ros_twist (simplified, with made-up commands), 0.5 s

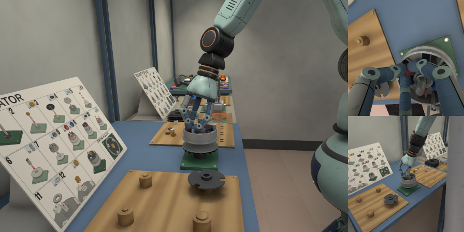R 404 162 111, 21 31 -93, -51 -77 -37, 6, tips 0 -8 144, 12 5 145, -11 5 146. Base. Camera 97 789 342, 48 -83 -27, -87 -49 -4

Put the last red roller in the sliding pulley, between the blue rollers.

twist: {linear: {x: -0.002, y: 0.005, z: -0.012}, angular: {x: 0.02, y: 0.01, z: 0.02}}
gripper: {position: 0.000}
thumb: {thumb_x: 0.000, thumb_y: 0.000, thumb_z: 0.000}
index: {index_x: 0.000, index_y: 0.002, index_z: 0.000}
middle: {middle_x: 0.000, middle_y: 0.002, middle_z: 0.000}
cmd_vel: {linear: {x: 0.000, y: 0.000}, angular: {z: 0.000}}
